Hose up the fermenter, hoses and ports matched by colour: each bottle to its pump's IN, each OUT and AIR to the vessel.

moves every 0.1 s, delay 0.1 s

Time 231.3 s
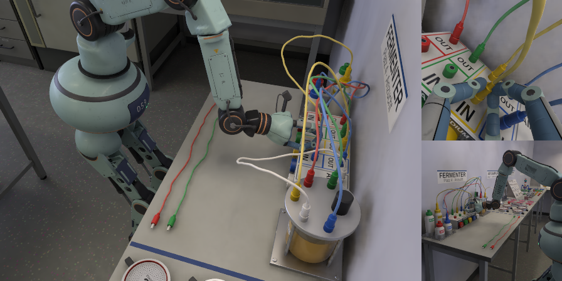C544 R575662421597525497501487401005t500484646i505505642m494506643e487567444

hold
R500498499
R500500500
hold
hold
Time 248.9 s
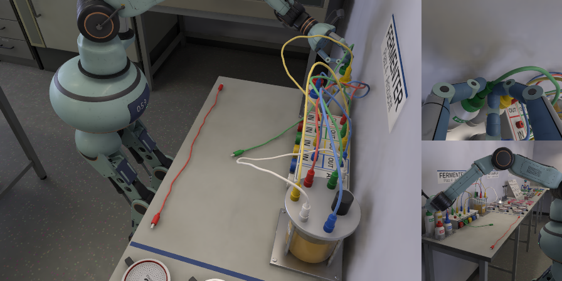C544 R610641492565530431431487429007t500483645i506506642m495506643e501573513

Rt500493501i517507505m482506504
Rt500496501i508503502m491503502
Rt500499500i502500500m498501500
Rt500501500i498499500m502500500
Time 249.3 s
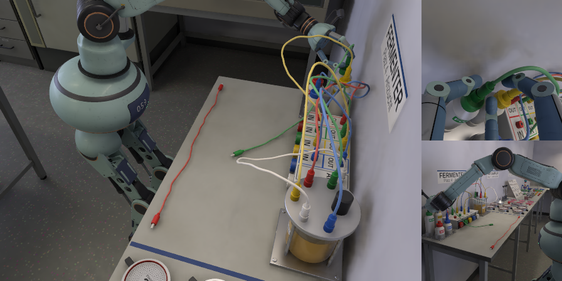C544 R610641492565530431431487429034t500475647i522513647m478512647e501573513

hold
R498499501
R494495506
R489490512500499500500
R484488516500498501500
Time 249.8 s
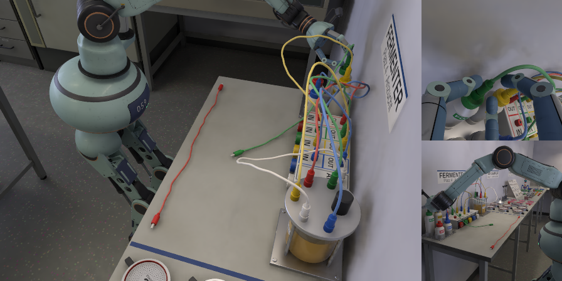C544 R608640494565530431431487429031t500476647i520512647m479512647e501572513

R480487517499496503500
R478489513499491506500
R477492508499487508500
R473494502500486510500
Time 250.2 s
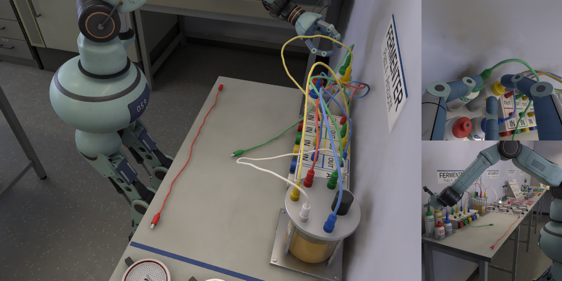C544 R600635501570534437440482422031t500476647i520512647m480512647e495561515

R470497498500485511500
R468499493500485511500
R467500489501486512500
R466501485502487512500
